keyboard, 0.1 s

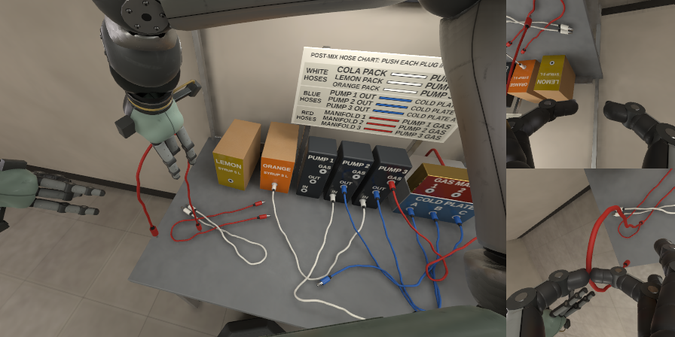R -200 282 327, -35 87 35, 73 49 -47, 0, tips 0 -11 130, 23 78 145, 0 7 132, -23 77 145. L -437 406 307, 32 74 59, -88 1 47, 26, tips 0 23 129, 23 -102 129, 0 -21 130, -23 -103 129. Base. Camera 737, 0 74 67, 100 0 0

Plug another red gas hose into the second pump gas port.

-
